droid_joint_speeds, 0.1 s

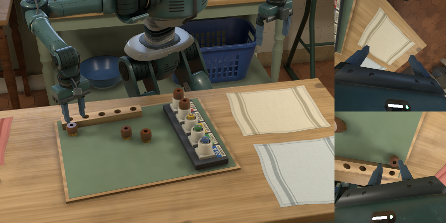R joints 87 111 -94 107 -91 83 -7, 251 -564 903, 0 0 -100, 5 -100 0, 44. L joints 109 23 -92 87 -73 96 -116, 475 75 1072, 0 0 -100, 0 100 0, 110. Torso joints 372. Base. Camera 1544 -1116 1849, -67 48 -56, 59 81 -2

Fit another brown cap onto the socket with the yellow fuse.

[0.20, 0.03, -0.20, -0.10, -0.06, 0.03, -0.17, 0.60, 0.00, 0.00, 0.00, 0.00, 0.00, 0.00, 0.00, 0.00, 0.000, 0.000, 0.000, 0.00]
